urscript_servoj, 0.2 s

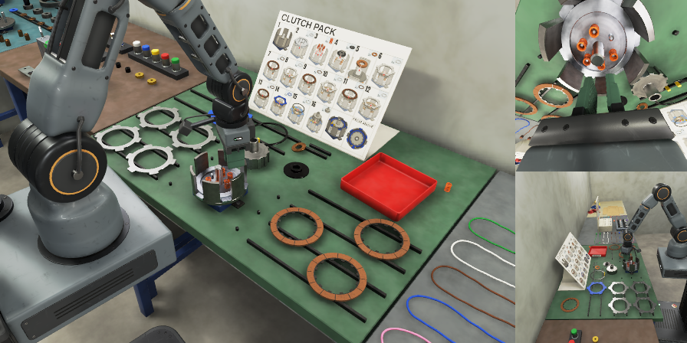R joints -5 25 126 -1 29 28, 420 28 98, 1 0 -100, 38 92 0, 18. Torso joints 577. Base. Camera -58 -631 703, 50 60 -62, 77 -64 -1
servoj([-0.0810, 0.4276, 2.2014, -0.0106, 0.5019, 0.4829])
rq_move(206)
set_torso([0.577])
set_base([0.000, 0.000, 0.0000])

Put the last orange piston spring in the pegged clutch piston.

servoj([-0.0101, 0.4263, 2.1272, -0.0398, 0.5452, 0.4363])
rq_move(187)
